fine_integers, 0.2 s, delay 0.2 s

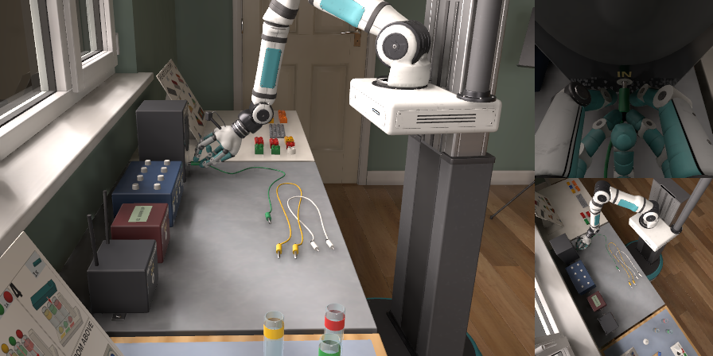R 579 -302 785, 75 -8 -66, -59 -53 -61, 22, tips 0 -26 147, 23 -8 147, 5 9 146, 12 -17 93, -10 -1 146. Base. Camera 625 1409 1357, -14 -93 -35, -99 14 1
57887,-30162,78539,-22452,12974,-10694,2234,0,-2640,14665,2298,-752,14671,493,911,14639,1215,-1683,9301,-963,-143,14643,0,0,0

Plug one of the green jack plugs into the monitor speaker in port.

59456,-30375,78701,-22436,12919,-10764,1960,0,-2636,14666,2293,-746,14675,-109,-599,13712,1207,-1676,9302,766,-36,13613,-2,5,2
